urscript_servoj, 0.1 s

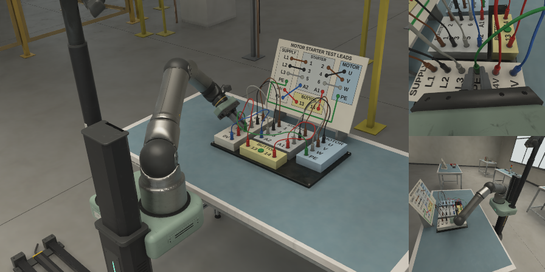R joints -37 64 -10 64 -39 79 131, 627 181 917, 11 -78 -62, -99 -13 -1, 12. Torso joints 565. Base. Camera -710 -1002 1888, 60 63 -49, 70 -71 -7
servoj([-0.6495, 1.1254, -0.1661, 1.1179, -0.6744, 1.3868, 2.2842])
rq_move(228)
set_torso([0.565])
set_base([0.000, 0.000, 0.0000])

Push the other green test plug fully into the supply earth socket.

servoj([-0.6482, 1.1470, -0.1662, 1.1067, -0.6715, 1.3801, 2.2887])
rq_move(255)
